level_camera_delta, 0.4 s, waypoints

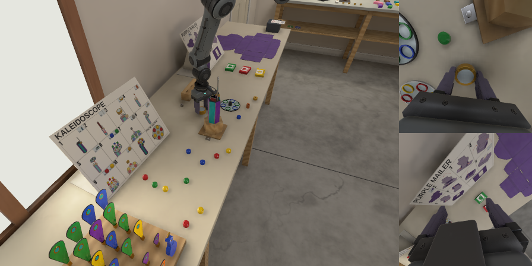R 80 407 1536, -11 98 15, 84 1 55, 94. L 7 756 1025, 0 100 0, -80 0 -61, 46. Base. Camera 778, 0 67 74, 100 1 0

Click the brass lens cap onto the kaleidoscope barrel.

R500500500 L482435484500510500490 B500500500
